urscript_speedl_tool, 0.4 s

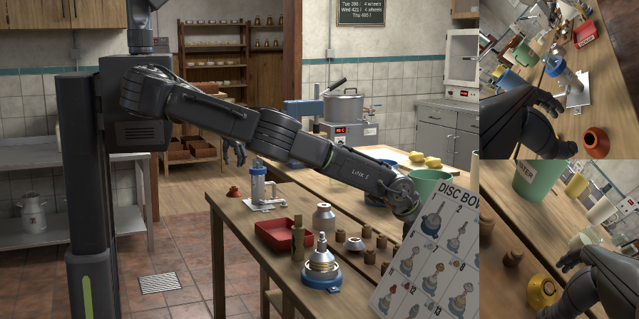R 405 485 1112, 0 100 0, 89 0 45, 65, tips 13 1 105, 20 78 105, 5 78 105, -8 34 55, -18 32 50. L -31 424 1778, 0 100 0, -78 0 62, 44, tips 13 -11 105, 20 -68 106, 5 -68 105, -9 -34 56, -18 -33 50. Base. Camera 546, 0 23 97, 100 2 0

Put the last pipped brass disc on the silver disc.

speedl(in_tool([0.001, -0.001, 0.060, 0.00, 0.00, 0.00]), a=5) # right
rq_move(50) # right
set_thumb([0.000, 0.000, 0.000]) # right
set_index([0.000, 0.000, 0.000]) # right
set_middle([0.000, 0.000, 0.000]) # right
set_ring([0.000, 0.000, 0.000]) # right
set_little([0.000, 0.000, 0.000]) # right
speedl(in_tool([0.000, 0.000, 0.000, 0.00, 0.00, 0.00]), a=5) # left
rq_move(114) # left
set_thumb([0.000, 0.000, 0.000]) # left
set_index([0.000, 0.000, 0.000]) # left
set_middle([0.000, 0.000, 0.000]) # left
set_ring([0.000, 0.000, 0.000]) # left
set_little([0.000, 0.000, 0.000]) # left
set_base([0.000, 0.000, 0.000])
